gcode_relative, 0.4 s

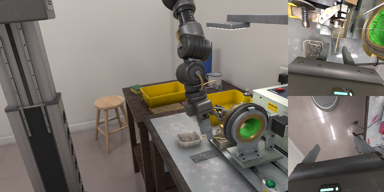R 485 98 553, 0 0 -100, 0 100 0, 110. L 299 614 77, 21 17 -96, 98 -8 20, 41. Camera 870 300 478, -91 18 -37, 23 97 -9

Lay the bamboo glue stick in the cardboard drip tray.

T2 G91 G1 X-7.6 Y-11.2 Z35.2
